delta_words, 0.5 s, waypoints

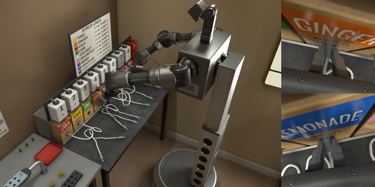R -122 1231 1733, -52 81 27, 47 1 88, 16. L -281 1231 1430, -50 82 26, 46 0 89, 17. Camera 1295, 1 62 78, 100 -1 0

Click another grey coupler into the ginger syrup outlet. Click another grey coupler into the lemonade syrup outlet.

R right 2 down 1 near 1 tipaway 0 open 12 L right 2 near 1 tipaway 0 open 12
